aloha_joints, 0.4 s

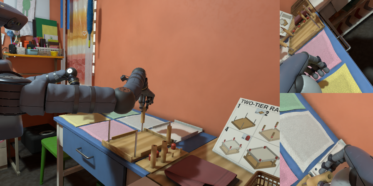R joints 85 23 -72 67 65 -70 22, 712 -108 147, 0 -3 -100, 94 35 -1, 13, tips 15 30 124, 24 55 125, 6 60 126, -10 43 56, -22 41 51. L joints 58 57 -46 99 104 -85 -51, 489 245 103, 0 0 -100, -4 100 0, 50, tips 15 -15 124, 21 -79 125, 4 -79 125, -12 -80 122, -28 -82 109. Torso joints 576. Base. Camera -44 -883 432, 67 72 -18, 74 -67 7
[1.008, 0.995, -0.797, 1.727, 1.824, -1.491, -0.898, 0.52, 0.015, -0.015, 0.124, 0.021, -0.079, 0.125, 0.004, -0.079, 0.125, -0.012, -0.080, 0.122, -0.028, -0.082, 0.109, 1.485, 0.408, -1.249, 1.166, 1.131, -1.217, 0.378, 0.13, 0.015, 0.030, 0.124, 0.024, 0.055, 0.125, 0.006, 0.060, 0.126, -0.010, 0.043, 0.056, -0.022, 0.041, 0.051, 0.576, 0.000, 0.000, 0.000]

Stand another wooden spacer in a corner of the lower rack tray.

[1.015, 0.995, -0.795, 1.728, 1.828, -1.498, -0.892, 0.52, 0.015, -0.015, 0.124, 0.021, -0.079, 0.125, 0.004, -0.079, 0.125, -0.012, -0.080, 0.122, -0.028, -0.082, 0.109, 1.426, 0.422, -1.293, 1.183, 1.104, -1.137, 0.403, 0.00, 0.016, 0.043, 0.120, 0.023, 0.049, 0.123, 0.006, 0.052, 0.122, -0.010, 0.043, 0.056, -0.021, 0.041, 0.051, 0.572, 0.000, 0.000, 0.000]
